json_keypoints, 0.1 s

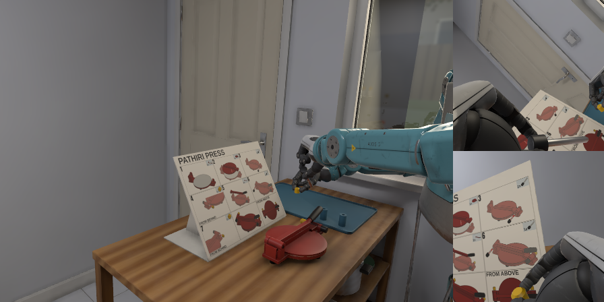R 475 -221 122, 36 81 -47, 92 -40 1, 4, tips 16 34 124, 16 61 125, 7 45 62. L 445 83 270, 29 -50 -82, -41 71 -57, 6, tips 15 -32 124, 15 -61 126, 7 -45 63. Base. Camera 400 846 466, 31 -93 -21, -95 -32 4
{"right": {"points": [432.7, -317.6, 178.5, 464.6, -216.2, 121.6, 486.2, -225.7, 121.8], "thumb": [15.9, 34.5, 123.7], "index": [15.8, 61.4, 125.1], "middle": [6.5, 44.7, 62.3]}, "left": {"points": [410.5, 143.1, 368.6, 439.6, 92.6, 262.9, 450.2, 74.2, 277.7], "thumb": [15.1, -32.1, 124.1], "index": [15.4, -60.9, 125.6], "middle": [6.7, -45.0, 62.6]}, "base": [0.0, 0.0, 0.000]}

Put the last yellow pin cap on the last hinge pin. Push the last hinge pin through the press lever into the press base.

{"right": {"points": [432.3, -318.2, 178.6, 465.9, -217.6, 121.7, 484.2, -225.6, 121.8], "thumb": [17.3, 47.3, 119.2], "index": [17.6, 49.0, 121.0]}, "left": {"points": [410.1, 142.3, 368.8, 440.4, 89.7, 264.8, 448.6, 75.5, 276.2], "thumb": [16.0, -46.4, 120.0], "index": [17.9, -45.7, 120.5], "middle": [6.7, -45.0, 62.4]}, "base": [-4.6, -7.9, 0.118]}
